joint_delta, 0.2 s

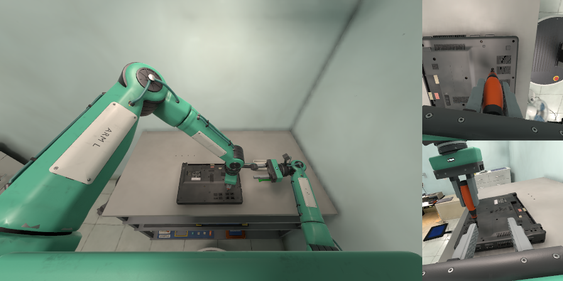R joints 10 18 6 79 -81 99 -90, 526 -229 118, -1 99 -12, 100 1 0, 50. L joints 102 -10 -135 94 103 -43 173, 463 -91 121, 0 0 -100, -98 19 0, 26. Torso joints 767. Base. Head 0 46. Camera 136 -2 759, 69 0 -72, 0 -100 0

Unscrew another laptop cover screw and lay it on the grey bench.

R499500500502500500501500 L464536548503444443319474 B500500500
